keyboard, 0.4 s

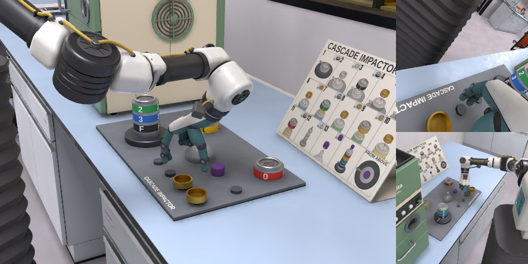R -27 514 1041, 0 100 0, -86 0 51, 84, tips 15 -3 124, 24 96 125, 6 96 125, -10 40 66, -21 39 60. Base. Camera 581, 0 39 92, 100 0 0

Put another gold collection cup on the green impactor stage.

> a3 f10 s14 q4
